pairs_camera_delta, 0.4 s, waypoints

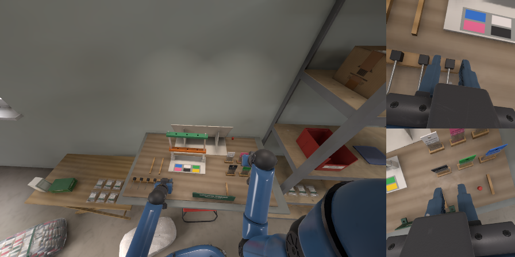R 276 181 699, 10 31 94, 98 14 -15, 24. L -159 330 857, 4 3 100, 100 5 -4, 32. Base. Head -12 44. Camera 1673, 0 -72 -69

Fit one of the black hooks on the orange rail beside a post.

R: position x=+0 y=+0 z=+0 | L: position x=+1 y=+1 z=+16 rotation rx=+0.2 ry=+0.1 rz=-0.1 | base forward=+0 left=+0 turn_left=+0.0
